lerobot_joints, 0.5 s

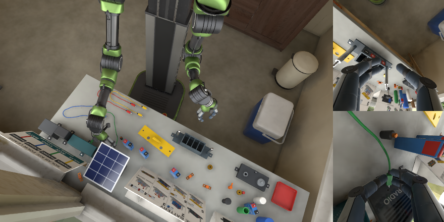R joints -9 21 68 -4 -77 -71, 648 -61 804, 27 60 -75, -1 78 62, 5, tips 0 -10 144, 12 12 146, -12 13 147. L joints 20 -18 135 -46 -105 -92, 322 400 941, 21 16 -97, -49 87 3, 34, tips 0 26 146, 12 -25 147, -12 -25 147. Torso joints 657. Base. Camera 842 241 2175, -36 -5 -93, -33 94 8
{"right_j1.pos": -9.1, "right_j2.pos": 21.0, "right_j3.pos": 67.8, "right_j4.pos": -4.5, "right_j5.pos": -77.0, "right_j6.pos": -70.8, "right_grip.pos": 4, "right_thumb_x.pos": 0.0, "right_thumb_y.pos": -10.1, "right_thumb_z.pos": 143.8, "right_index_x.pos": 11.5, "right_index_y.pos": 12.2, "right_index_z.pos": 146.4, "right_middle_x.pos": -11.5, "right_middle_y.pos": 12.6, "right_middle_z.pos": 146.8, "left_j1.pos": 19.8, "left_j2.pos": -17.9, "left_j3.pos": 135.4, "left_j4.pos": -45.6, "left_j5.pos": -104.7, "left_j6.pos": -92.4, "left_grip.pos": 27, "left_thumb_x.pos": 0.0, "left_thumb_y.pos": 26.0, "left_thumb_z.pos": 145.8, "left_index_x.pos": 11.5, "left_index_y.pos": -24.9, "left_index_z.pos": 146.7, "left_middle_x.pos": -11.5, "left_middle_y.pos": -24.9, "left_middle_z.pos": 146.7, "t1.pos": 656.7, "forward.pos": 0.0, "left.pos": 0.0, "turn_left.pos": 0.0}

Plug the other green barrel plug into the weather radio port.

{"right_j1.pos": -8.5, "right_j2.pos": 25.8, "right_j3.pos": 62.1, "right_j4.pos": -4.9, "right_j5.pos": -79.5, "right_j6.pos": -77.3, "right_grip.pos": 0, "right_thumb_x.pos": 0.0, "right_thumb_y.pos": 5.0, "right_thumb_z.pos": 136.7, "right_index_x.pos": 11.5, "right_index_y.pos": -1.0, "right_index_z.pos": 141.1, "right_middle_x.pos": -11.5, "right_middle_y.pos": -2.7, "right_middle_z.pos": 140.6, "left_j1.pos": 19.8, "left_j2.pos": -17.9, "left_j3.pos": 135.4, "left_j4.pos": -45.6, "left_j5.pos": -104.7, "left_j6.pos": -92.4, "left_grip.pos": 27, "left_thumb_x.pos": 0.0, "left_thumb_y.pos": 26.3, "left_thumb_z.pos": 145.8, "left_index_x.pos": 11.5, "left_index_y.pos": -25.3, "left_index_z.pos": 146.8, "left_middle_x.pos": -11.5, "left_middle_y.pos": -25.3, "left_middle_z.pos": 146.8, "t1.pos": 656.7, "forward.pos": -0.2, "left.pos": 0.0, "turn_left.pos": 0.0}
